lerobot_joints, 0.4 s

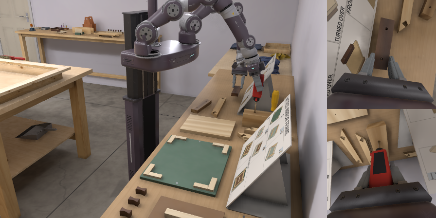R joints -30 50 6 89 -21 14 34, 540 67 207, 37 11 -92, -27 96 1, 46. L joints 58 49 40 77 34 37 15, 288 418 62, 13 -43 -90, -97 -26 -1, 39. Torso joints 886. Base. Camera 957 -1268 659, -55 74 -39, 80 60 0
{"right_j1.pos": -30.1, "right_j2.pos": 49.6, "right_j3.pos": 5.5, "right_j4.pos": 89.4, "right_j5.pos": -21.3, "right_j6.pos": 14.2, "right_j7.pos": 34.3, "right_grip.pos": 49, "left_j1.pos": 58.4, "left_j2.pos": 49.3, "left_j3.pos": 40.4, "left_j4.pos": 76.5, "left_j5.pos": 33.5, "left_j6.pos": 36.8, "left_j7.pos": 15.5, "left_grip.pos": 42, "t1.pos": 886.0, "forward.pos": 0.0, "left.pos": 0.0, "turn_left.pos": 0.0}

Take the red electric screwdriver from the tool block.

{"right_j1.pos": -30.0, "right_j2.pos": 44.0, "right_j3.pos": 2.9, "right_j4.pos": 91.3, "right_j5.pos": -14.9, "right_j6.pos": 20.2, "right_j7.pos": 27.6, "right_grip.pos": 38, "left_j1.pos": 58.4, "left_j2.pos": 48.6, "left_j3.pos": 40.1, "left_j4.pos": 77.1, "left_j5.pos": 33.0, "left_j6.pos": 37.5, "left_j7.pos": 16.0, "left_grip.pos": 0, "t1.pos": 886.2, "forward.pos": -0.2, "left.pos": -0.4, "turn_left.pos": 0.0}
